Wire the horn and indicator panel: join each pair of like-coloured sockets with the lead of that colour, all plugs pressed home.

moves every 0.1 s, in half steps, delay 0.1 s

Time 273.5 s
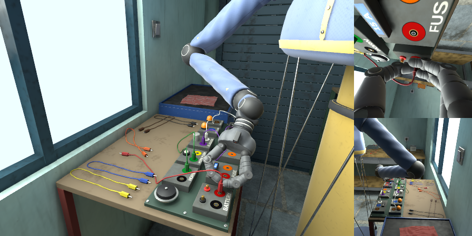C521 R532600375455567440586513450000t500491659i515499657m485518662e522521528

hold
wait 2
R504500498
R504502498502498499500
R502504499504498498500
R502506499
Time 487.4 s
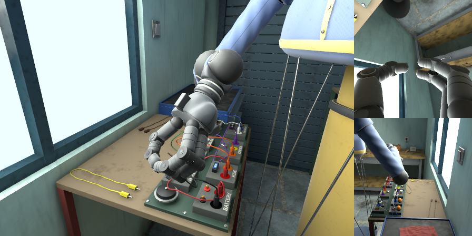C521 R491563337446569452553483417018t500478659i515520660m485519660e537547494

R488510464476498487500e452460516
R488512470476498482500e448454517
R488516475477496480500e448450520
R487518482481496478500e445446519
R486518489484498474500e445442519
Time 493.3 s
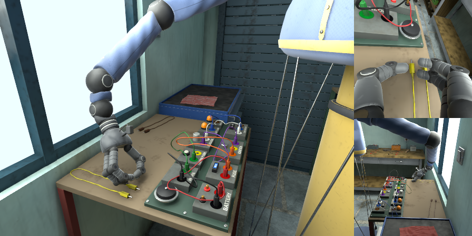C521 R467607388547571448447476419018t500478659i515520660m485519660e484478505

hold
hold
R503506497502496499500
R504516494503492501500
R503518492
R504514494
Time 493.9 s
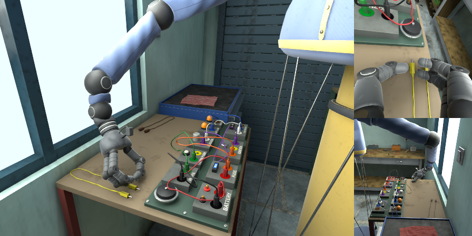C521 R467610388548572450449476417018t500478659i515520660m485519660e484479501

R505508502500500500500
R506504508
R505502506
R503502503
hold
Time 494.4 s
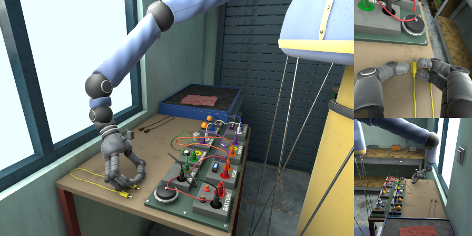C521 R468612389548572450450476417018t500479658i515520660m485520660e484480501

hold
hold
Rt500502501i500496500m500496500
Rt500503500i500495500m500495500
Rt500504500i500495500
Rt500504500i500495500m500494500
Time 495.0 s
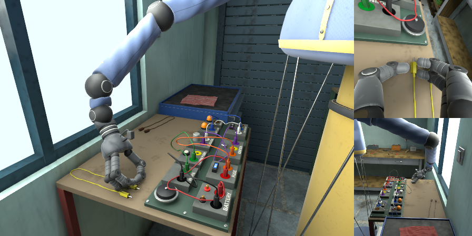C521 R467612388548572450450476417013t500482659i515515660m485519660e484480501

R504502500t500504500i500495500
R504502500t500503500i500495500m500494499
Rt500504500i500495500m500494499
Rt500504500i500496500m500499500
Rt500501500i500497500
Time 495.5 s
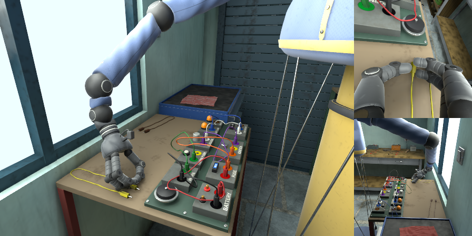C521 R467612388548572450450476417004t500487659i515509660m485517660e484480501

Rt500505496i500495497m500493497
Rt500514490i500488493m500485493
Rt500520485i500484489m500479489
Rt500519486i500488492
Rt500519487i500490494m500477488
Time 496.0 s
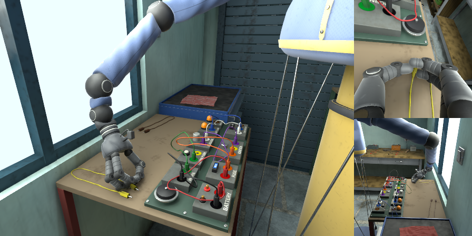C521 R468612389548572450450476417000t500490657i515500656m485518661e484480501

hold
hold
Ri500490493m500476487
R504500498
R502484499
R502464504
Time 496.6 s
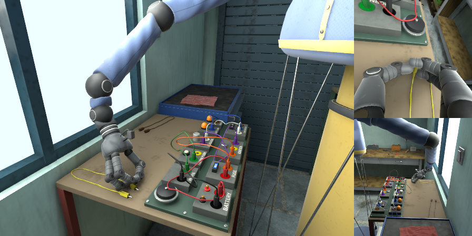C521 R468612389548572450450476417000t500490658i515499656m485518661e484480501

R500436520t500516489i500492495m500478488
R502418539497500503500t500513492i500495497m500480490e499446560
R500414562492500510500t500510494i500497498m500483492e514444593
R500422581487500515500t500512493i500496497m500482491e531448614
R502438594483500521500t500514491i500494496m500481490e540450620
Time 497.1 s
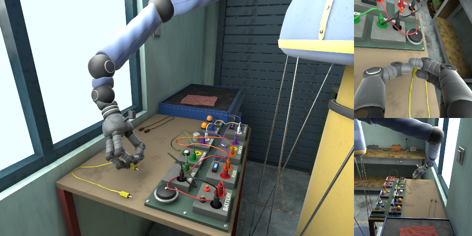C521 R467593400544573447451470418000t500489658i515500657m485517662e488466524

R501452597481498526500t500517488i500492494m500479488e559458627
R504462599480498529500t500519487i500490493m500477487e571472626
R505468601480498533500t500520485i500490492m500476485e581478623
R506474603480498538500t500520486i500489492m500475485e594480622
R509480606480498542500e603484618
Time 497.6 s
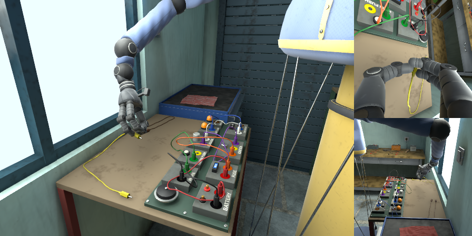C521 R466582425526572436463446424000t500490659i515499657m485517662e503457553

R513484604484498547500e610486610
R515486603488498550500e614490599
R519490599492496554500e616488589
R526494594498496558500e613486578
R533494577505496559500
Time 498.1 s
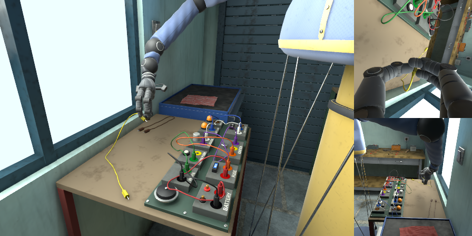C521 R469578457492568427500427432000t500490659i515499657m485517662e540451587

R539494561513494560500
R556494531521494559500
R575494505530496559500
R589496472535498552500
R593500448537498542500e502532495
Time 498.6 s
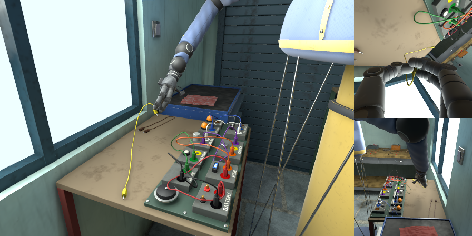C521 R481577469461567437537448423000t500490659i515499657m485517662e559450596

R586504434536498534500e472552478
R579508428533498529500e455572466
R571512430530500521500
R560514435523500516500
R554514440518500511500m500474484
